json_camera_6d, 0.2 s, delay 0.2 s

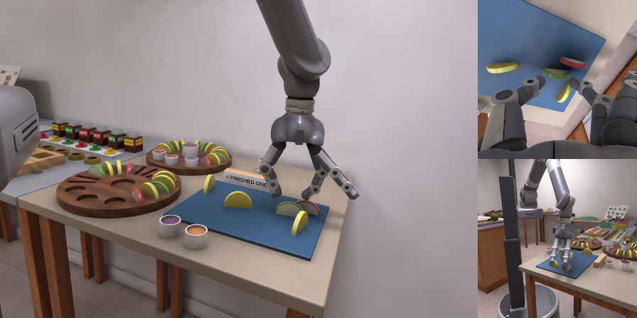R 121 69 682, -3 96 29, 99 6 -10, 44, tips 0 -35 176, 30 124 158, 0 32 178, -30 125 157. Base. Camera 333, 7 -95 -29
{"arm": {"position": [0.121, 0.069, 0.682], "rotation": [0.117, -0.286, 0.951, 0.993, 0.063, -0.103], "gripper": 0.044, "thumb": [0.000, -0.035, 0.176], "index": [0.030, 0.124, 0.158], "middle": [0.000, 0.032, 0.178], "ring": [-0.030, 0.125, 0.157]}, "base": [0.000, 0.000, 0.000]}

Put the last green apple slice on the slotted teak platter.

{"arm": {"position": [0.122, 0.059, 0.680], "rotation": [-0.419, -0.294, 0.859, 0.908, -0.122, 0.401], "gripper": 0.024, "thumb": [0.000, -0.025, 0.176], "index": [0.030, 0.124, 0.158], "middle": [0.000, 0.021, 0.178], "ring": [-0.030, 0.124, 0.157]}, "base": [0.000, 0.000, 0.000]}
